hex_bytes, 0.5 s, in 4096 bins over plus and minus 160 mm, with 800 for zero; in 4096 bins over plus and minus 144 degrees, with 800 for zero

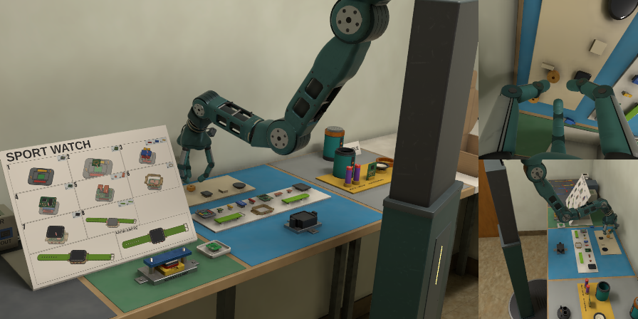R -110 636 1710, -4 100 -3, 47 -1 -88, 33, tips 0 -25 152, 21 12 152, -22 13 152. Base. Camera 694, 1 32 95, 100 -5 0

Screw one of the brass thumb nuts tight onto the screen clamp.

81F77D80E8048207B3C6C800800800800800800800800800800800800
